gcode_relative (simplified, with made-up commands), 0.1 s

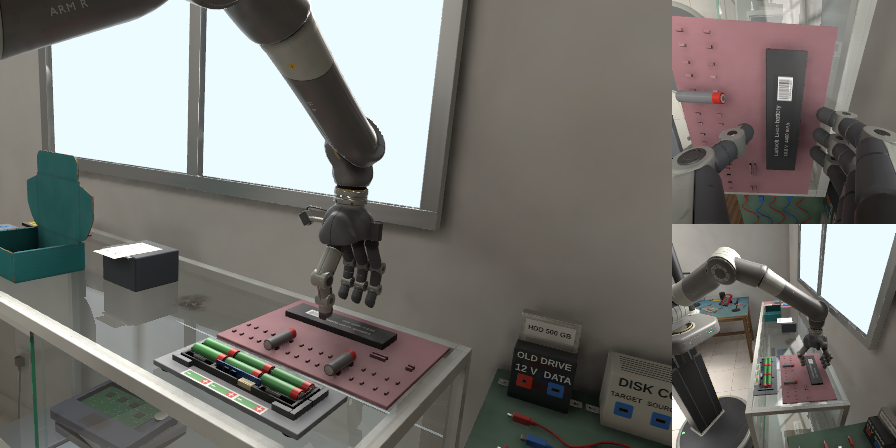R 690 252 57, 1 0 -100, 85 52 0, 81, tips 0 -53 176, 30 51 178, 0 50 178, -30 50 178. Base. Camera 315 -473 352, 43 88 -19, 90 -42 8

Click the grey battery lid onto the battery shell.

G4 P0
